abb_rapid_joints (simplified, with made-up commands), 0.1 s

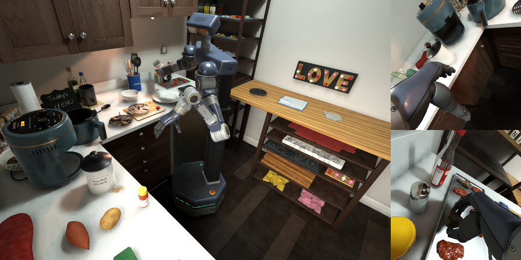R joints 50 67 71 37 -99 -66 82, 184 -795 35, 2 -12 -99, -90 -43 4, 37, tips 15 18 124, 23 71 125, 6 70 125, -10 40 58, -21 40 52. L joints 97 47 -46 121 65 -105 -6, 332 412 211, 0 0 -100, -100 0 0, 96, tips 15 12 123, 21 -106 124, 4 -106 125, -13 -107 122, -28 -104 102. Torso joints 678. Base. Camera 438 1274 818, -23 -79 -56, -97 25 5
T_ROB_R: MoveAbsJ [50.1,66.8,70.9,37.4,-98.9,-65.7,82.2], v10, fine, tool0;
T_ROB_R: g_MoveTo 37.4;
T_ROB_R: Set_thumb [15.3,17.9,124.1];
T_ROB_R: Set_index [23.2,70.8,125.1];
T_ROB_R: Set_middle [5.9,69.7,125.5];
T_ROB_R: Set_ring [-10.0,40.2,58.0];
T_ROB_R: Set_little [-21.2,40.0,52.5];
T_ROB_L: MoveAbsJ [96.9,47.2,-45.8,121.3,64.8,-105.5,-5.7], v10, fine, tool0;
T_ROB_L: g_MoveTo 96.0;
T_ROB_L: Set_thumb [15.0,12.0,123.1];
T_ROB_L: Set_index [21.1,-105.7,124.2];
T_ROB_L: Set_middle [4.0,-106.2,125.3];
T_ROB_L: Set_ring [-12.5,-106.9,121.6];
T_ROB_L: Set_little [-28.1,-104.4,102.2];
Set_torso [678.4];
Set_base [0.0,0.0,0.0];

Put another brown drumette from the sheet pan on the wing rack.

T_ROB_R: MoveAbsJ [47.1,70.5,72.0,44.3,-98.8,-67.3,74.5], v300, fine, tool0;
T_ROB_R: g_MoveTo 22.5;
T_ROB_R: Set_thumb [14.3,24.9,123.1];
T_ROB_R: Set_index [23.2,67.8,124.1];
T_ROB_R: Set_middle [5.9,66.7,124.5];
T_ROB_R: Set_ring [-10.0,42.2,57.0];
T_ROB_R: Set_little [-21.0,40.8,51.1];
